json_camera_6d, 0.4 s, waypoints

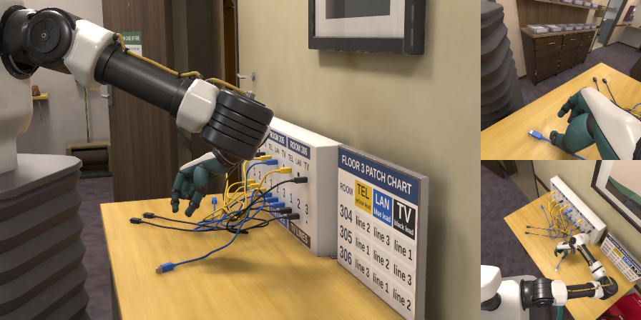R -123 104 1416, -31 94 -14, -69 -13 71, 16, tips 15 25 124, 15 68 125, 7 43 74, -10 40 66, -21 39 60. Base. Camera 496, -2 -98 -19
{"arm": {"position": [-0.123, 0.104, 1.416], "rotation": [-0.653, -0.318, -0.687, -0.689, -0.125, 0.713], "gripper": 0.016, "thumb": [0.015, 0.025, 0.124], "index": [0.015, 0.068, 0.125], "middle": [0.007, 0.043, 0.074], "ring": [-0.010, 0.040, 0.066], "little": [-0.021, 0.039, 0.060]}, "base": [0.000, 0.000, 0.000]}

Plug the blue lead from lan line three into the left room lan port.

{"arm": {"position": [-0.138, 0.185, 1.394], "rotation": [-0.619, -0.408, -0.671, -0.693, -0.118, 0.711], "gripper": 0.016, "thumb": [0.015, 0.025, 0.124], "index": [0.015, 0.068, 0.125], "middle": [0.007, 0.043, 0.074], "ring": [-0.010, 0.040, 0.066], "little": [-0.021, 0.039, 0.060]}, "base": [0.000, 0.000, 0.000]}
